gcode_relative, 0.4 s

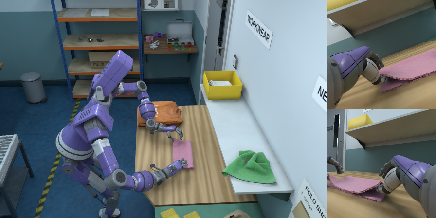R 558 -132 825, 46 72 -52, 75 1 66, 30, tips 15 24 124, 21 69 125, 4 70 125, -12 70 121. L 562 103 824, 57 -30 -76, -80 -1 -60, 30, tips 15 -24 124, 21 -69 125, 4 -69 125, -13 -69 122. Base. Camera 386 -1460 2141, 4 83 -56, 100 -4 1

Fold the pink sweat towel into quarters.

T1 G91 G1 X-3.1 Y-22.5 Z2.7 A-0.8 B1.9 C-0.8 S30.0
T2 G91 G1 X-2.4 Y21.6 Z3.2 A1.5 B1.2 C1.0 S29.8
